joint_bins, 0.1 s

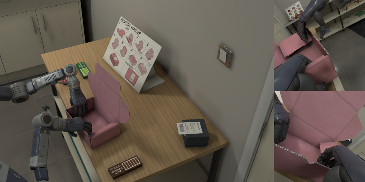R joints 30 57 -70 108 17 -88 57, 541 -81 877, 25 5 -97, 97 -2 25, 51, tips 16 19 124, 21 84 125, 4 86 126, -13 80 121, -28 82 109. L joints 14 63 -32 49 75 -99 -61, 564 84 839, -19 -12 -97, -9 99 -11, 5, tips 18 -37 123, 21 -57 125, 5 -56 124, -12 -55 121, -28 -55 109. Torso joints 459. Base. Camera 299 -1198 2092, 33 68 -65, 90 -44 0

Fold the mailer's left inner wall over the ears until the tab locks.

129 129 128 127 129 129 125 189 128 122 128 128 133 128 128 134 128 128 133 128 128 133 126 128 129 128 129 128 127 129 0 130 119 123 128 134 126 128 130 127 128 128 128 128 128 128 128 128 128 128
